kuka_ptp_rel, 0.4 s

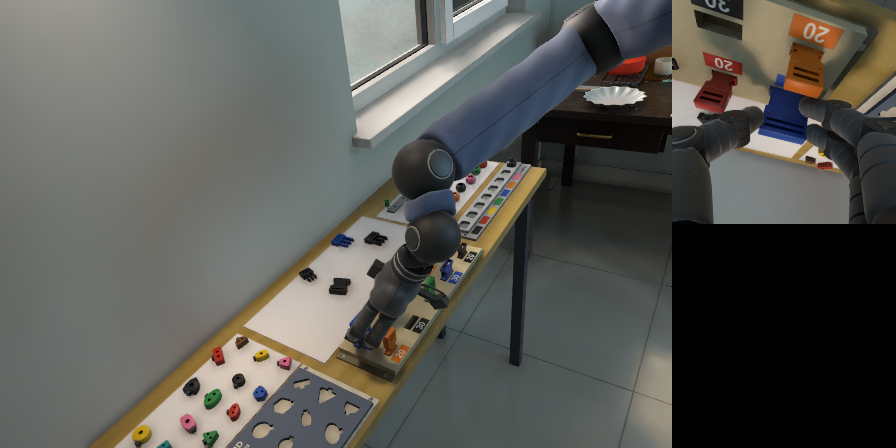R joints 56 41 -88 114 -61 -61 44, 701 -146 65, 53 -2 -85, -14 98 -11, 37, tips 0 -31 176, 15 24 176, -15 32 178. Torso joints 868. Base. Camera 304 387 691, 53 -66 -53, -83 -54 -16

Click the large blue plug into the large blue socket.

PTP_REL {A1 0.14, A2 0.03, A3 0.28, A4 0.29, A5 -0.90, A6 0.09, A7 0.69}
GRIP(44.1)
SET_thumb({thumb_x 0.0, thumb_y -13.1, thumb_z 2.9})
SET_index({index_x 0.0, index_y 6.7, index_z 0.9})
SET_middle({middle_x 0.0, middle_y 15.4, middle_z 3.2})
